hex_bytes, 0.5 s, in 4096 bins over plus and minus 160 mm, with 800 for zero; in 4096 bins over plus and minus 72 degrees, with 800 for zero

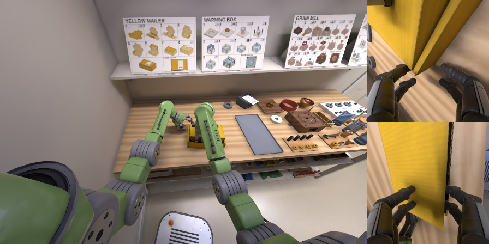R 101 630 460, 2 97 23, -8 23 -97, 51, tips 18 -32 146, 18 35 146, -18 35 147, -18 -35 146. L 26 689 583, 50 85 19, -75 53 -40, 50, tips 18 33 147, 18 -33 147, -18 -33 147, -18 33 147. Base. Head 10 48. Camera 738, 0 75 67, 100 0 0

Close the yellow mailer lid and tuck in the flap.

80A8EC7B97AE8047F79A68007D280980086581480086781080078780B800800800800800800A03800800800800800800800800800800800800800800800800800
